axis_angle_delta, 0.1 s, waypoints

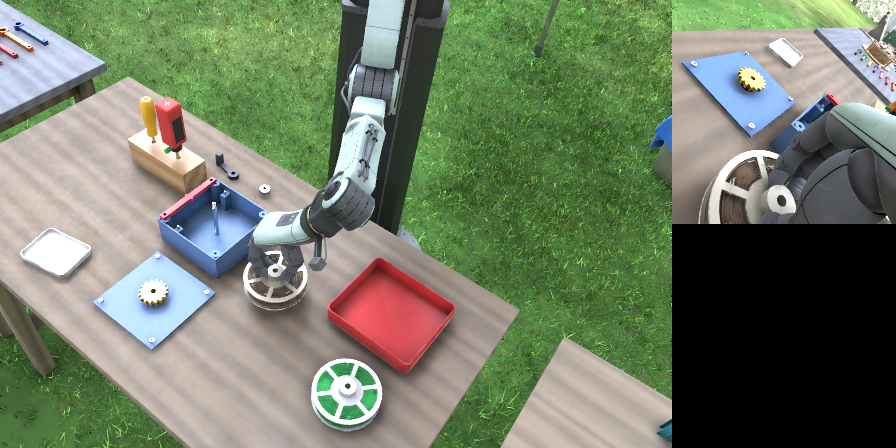R 596 -95 86, -2 -1 -100, -16 -99 1, 23, tips 20 36 148, 31 78 150, 8 78 149, -13 52 68. Camera 1288 113 1021, -67 -10 -74, -22 97 7

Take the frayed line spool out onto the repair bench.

position: 0.3 0.6 -3.2; rotation: 0.80 -0.58 0.14 0.5; gripper: 0.8; thumb: 0.2 1.4 -0.4; index: -0.1 -0.7 -0.2; middle: 0.0 -0.7 -0.2; ring: 0.0 0.0 0.0
